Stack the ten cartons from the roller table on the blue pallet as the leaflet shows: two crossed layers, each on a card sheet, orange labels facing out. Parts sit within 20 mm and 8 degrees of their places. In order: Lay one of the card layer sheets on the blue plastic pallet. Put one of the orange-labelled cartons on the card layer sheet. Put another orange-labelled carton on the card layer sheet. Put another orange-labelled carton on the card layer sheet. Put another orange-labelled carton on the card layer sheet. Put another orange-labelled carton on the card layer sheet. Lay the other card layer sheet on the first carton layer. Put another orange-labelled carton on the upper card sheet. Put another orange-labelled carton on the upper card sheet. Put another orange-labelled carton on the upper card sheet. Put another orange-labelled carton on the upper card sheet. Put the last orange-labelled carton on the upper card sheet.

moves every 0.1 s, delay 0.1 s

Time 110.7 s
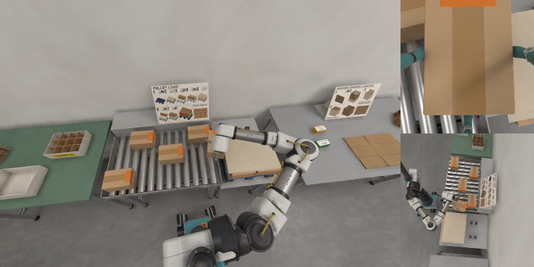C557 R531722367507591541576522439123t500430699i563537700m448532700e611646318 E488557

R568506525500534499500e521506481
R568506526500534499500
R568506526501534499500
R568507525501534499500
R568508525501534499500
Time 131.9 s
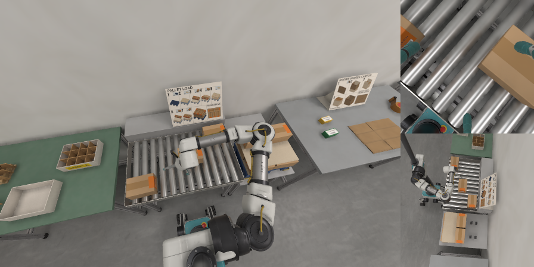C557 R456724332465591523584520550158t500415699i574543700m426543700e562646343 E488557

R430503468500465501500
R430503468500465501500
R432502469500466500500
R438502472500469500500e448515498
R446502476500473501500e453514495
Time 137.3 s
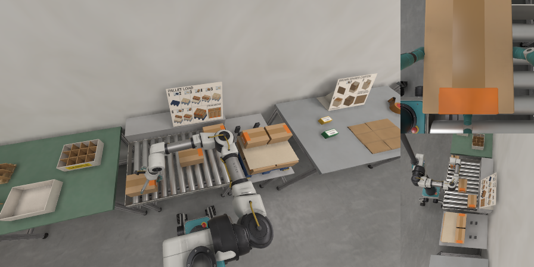C557 R419738312458591492528521594121t500430700i562538700m449530700e534662344 E488557

R566477516500512500500i454467495m543476492
R570475516500512500500
R571475516500513500500
R571475515499513500500
R571477515499513500500e578487481
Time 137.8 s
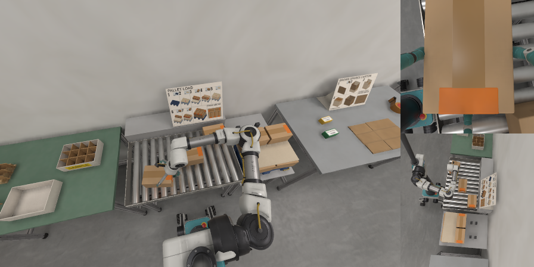C557 R449727321457590500545521587121t500430700i562538700m450531700e565653343 E488557

R572479515500513500500e578489474
R573482516500513500500e579492467
R573486515500513500500e577496460
R574490515500513499500e576501453
R574490515500513499500e575502445
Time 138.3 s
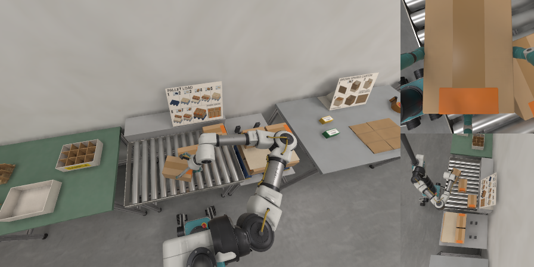C557 R482719328458590509562521576121t500430700i562538700m450531700e600648328 E488557

R574491514500514500500e570504438
R574493513500514500500e565506432
R573493513500514500500
R574491513500514500500
R574492511500514500500
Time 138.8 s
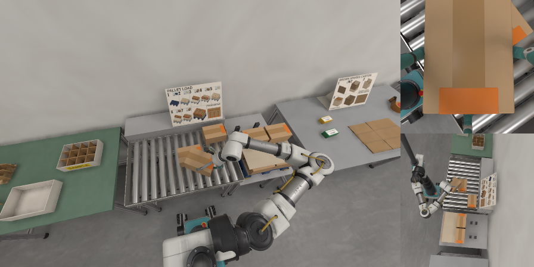C557 R514718337461591517576521561121t500430700i562538700m450531700e627653300 E488557

R574492512500514500500
R574491512500513499500
R574491512500513499500
R574491512500514500500e517509434
R574492511500514500500e512510439
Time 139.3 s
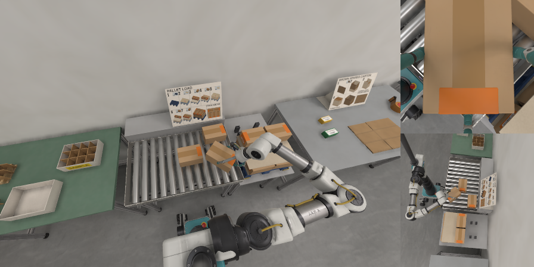C557 R548715344466591524587521544121t500430700i562538700m450531700e640656269 E488557

R574492511501514500500e508510445
R574491511501514500500e504508451
R575492511501514499500e502507458
R575493510500514499500e500506465
R574495510500514499500e500505472
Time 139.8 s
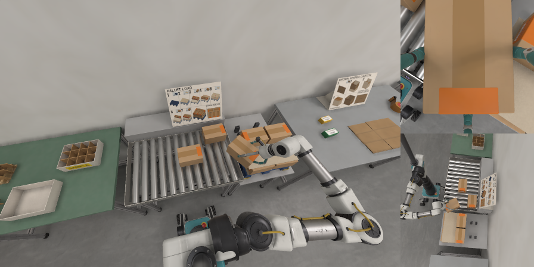C557 R582713350472591531595521524121t500430700i562538700m450531700e641659249 E488557

R574495510501514500500e499504476
R574496510501514500500e499503481
R575497509501514500500e499502486
R575497509501514499500e499502492
R575497510501514499500e500501497
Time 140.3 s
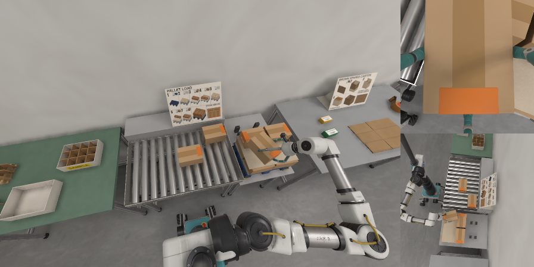C557 R616713356478591536598522504121t500430700i562538700m450531700e641660242 E488557

R574496510501514499500e500500504
R573497509501514499500e501499507
R568497508501514499500e501500510
R561499507501512499500
R548509505501510499500
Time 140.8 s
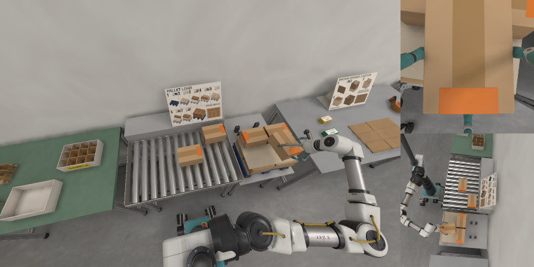C557 R648713361487591539596521483121t500430700i562538700m450531700e641660245 E488557

R537522504501507499500
R528539503501506499500
R523550503501505499500
R515550504e499505510
R508542505i454466495m543477492e500507513
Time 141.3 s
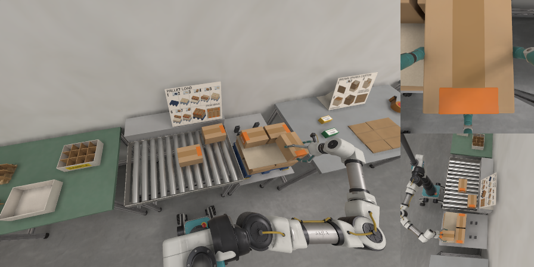C557 R662731363491591540595521475121t500430700i562538700m450531700e641660248 E488557

R501529505501501500500
R498520503501501499500t500526500i465475499m533482496
R498509501t500509501i488492501m511494500
R498502499t500499500i500501500m499500500
Rt500499500i500501500m499500500
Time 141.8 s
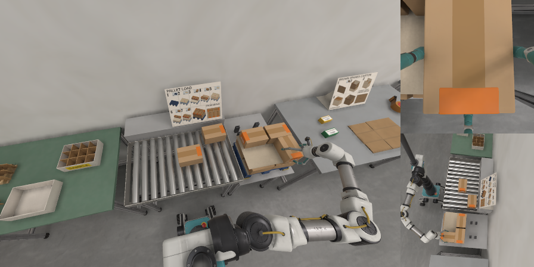C557 R662740365492591541594520474125t500429699i564539700m448532700e640662250 E488557

Rt500499500i501500500m499500500
Rt500499500i501500500m499500500
Rt500495500i504501500m494503500
Rt500489500i511504500m483508500
Rt500490500i511504500m483508500
Rt500496500i505502500
Rt500501500i498499500
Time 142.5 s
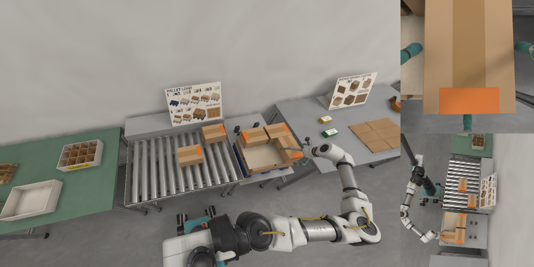C557 R662740366492591541594520474156t500416699i577544700m430541700e641662250 E488557

Ri496498500
Ri496498500
hold
Ri499499500
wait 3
R498497499
hold
R497497499
hold
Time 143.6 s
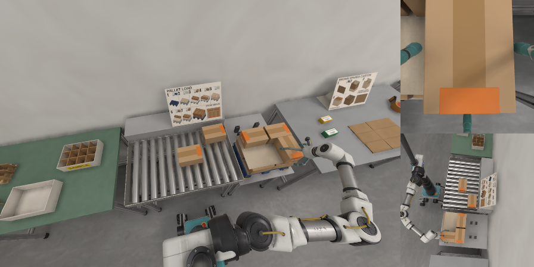C557 R662740366492591541594520474152t500418699i571541700m429541700e641662250 E488557

hold
hold
R499485498t500497500i502501500m497501500
R499470499
R498451499500499500500i502501500
R495442500e500498505
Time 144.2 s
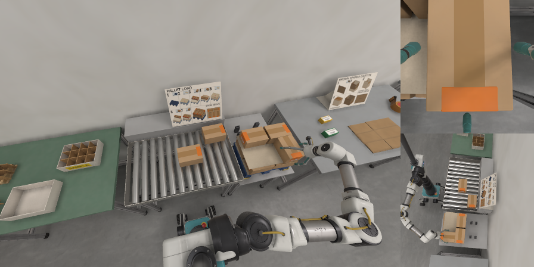C557 R662734366492591541594520474157t500415699i573542700m426542700e641661249 E488557

R489448502500497500500e501498508
R481462506500494500500
R469479512500489500500
R456490517500484500500
R443496523500479500500
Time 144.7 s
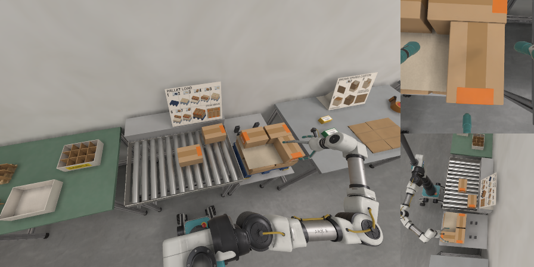C557 R655717369488591540596520483158t500415699i574543700m426542700e641659253 E488557

R435498526500476501500
R430499529500474501500
R429499529500474501500
R428498529500474500500
R428498529500474500500
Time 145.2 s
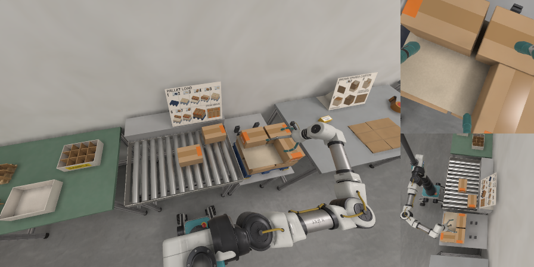C557 R625717380474591533596521519158t500415699i574543700m426542700e639657268 E488557

R428498529501474501500
R428498529501474501500
R428498529501474501500
R428498529500474501500e475493558
R428498529500474501500
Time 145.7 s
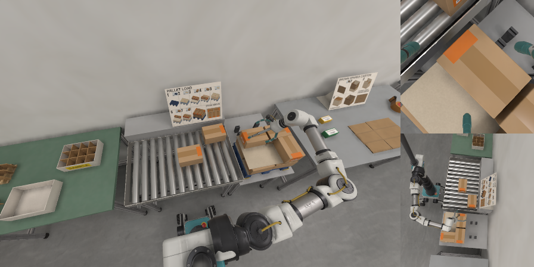C557 R592716392462590520580521556158t500415699i574543700m426542700e631655292 E488557

R428497530500475500500
R428498529501475500500
R428499529501475500500
R431503527501476501500
R436508526500477500500
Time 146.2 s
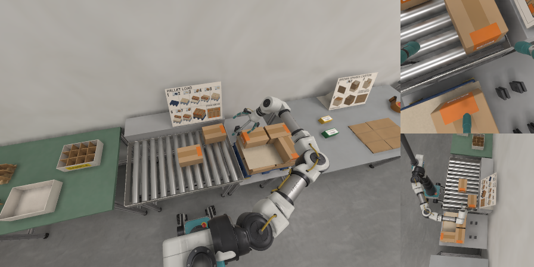C557 R561716404457590504552522582158t500415699i574543700m426542700e612653317 E488557

R441516523500479500500
R447521521501482500500
R458520516501486500500
R470515510501490500500
R484507505501494500500
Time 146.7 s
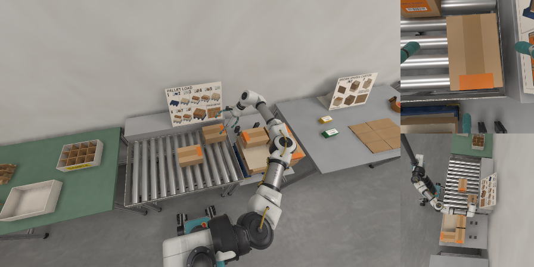C557 R538724413457590491526522594158t500415699i574543700m426542700e591657333 E488557

hold
hold
hold
hold
hold
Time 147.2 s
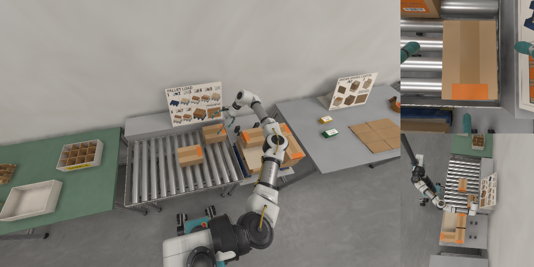C557 R536726414458590490523522595158t500415699i574543700m426542700e589658334 E488557

hold
R500499498
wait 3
R498509500e493504504
R497521502
R497534502
R498540501
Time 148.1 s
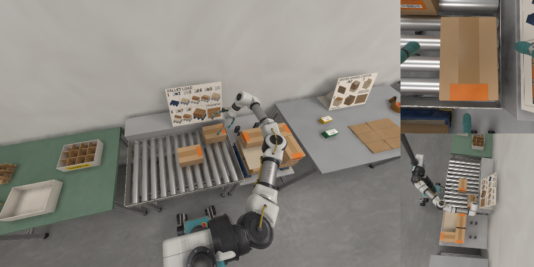C557 R535732415458590490523522595158t500415699i574543700m426542700e587660335 E488557

R499541499
R499537498500500500500t500503500i498499500m502500500
R499530498t500505500i496498500m504498500
R499522498t500505500i496498500
R499512498t500504500i496498500m503498500
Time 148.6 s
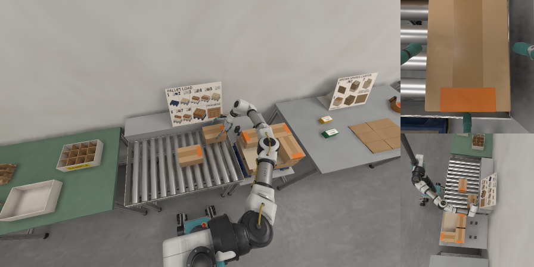C557 R535747415458590489523522595150t500419699i571541700m429541700e585667335 E488557

Rt500503501i497498501m503498501
R499500498t500511501i487492502m513493502
Rt500503500i497498500m503499500
Rt500497499i503502499m504498498
Rm505497498
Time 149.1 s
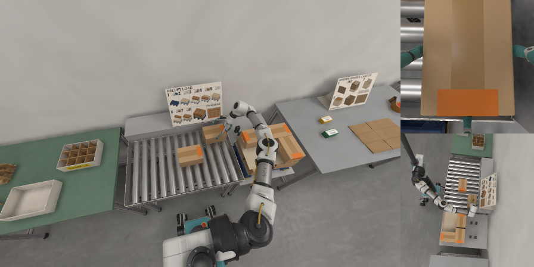C557 R535750415458590489523522595137t500424700i566539700m437537700e584669335 E488557

Rm508495500
Rt500501500i500499500m501499500
Rt500516502i481489502m516491501
Rt500531501i462478501m533481498
Rt500540499i451471497m546473493
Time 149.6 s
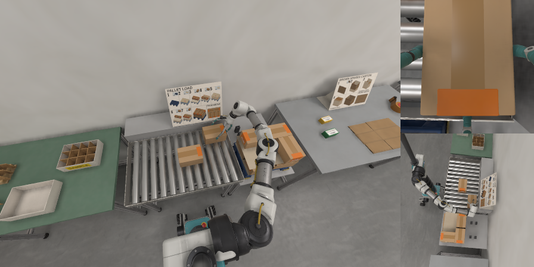C557 R535750415458590489523522595126t500428700i564538700m446531700e584669335 E488557

R499497499i452471496
R499488499t500536499i453470496
R499478499m544474492
R499470498i454469496m545474492
R500468498
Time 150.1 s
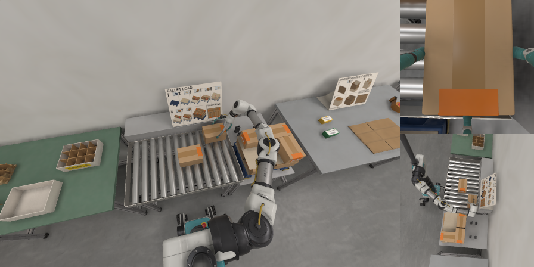C557 R535745415458590490523522595123t500431700i562538700m447531700e585666335 E488557

R499478497
R499487498
hold
R499496498500500501500
hold
Ri455468496m545475492
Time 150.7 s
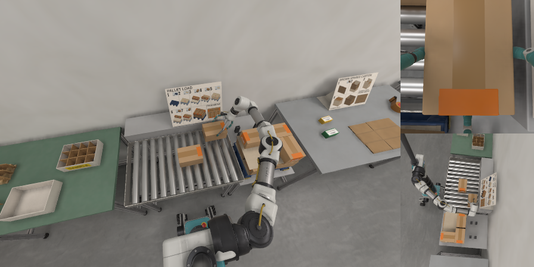C557 R535740415458590489523522595123t500431700i562538700m447531700e586664335 E488557

hold
hold
R499497497
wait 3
R505489493500503501500
R513479488500507501500
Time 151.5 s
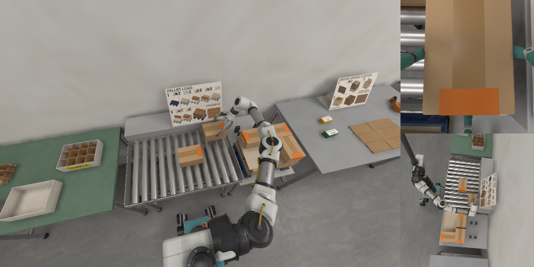C557 R535740415458590489523522595123t500431700i563538700m448532700e586664335 E488557

R524465481500512501500
R532455475500516501500e551477469
R538449471500519501500
R542447467500521501500
R548453463499524501500
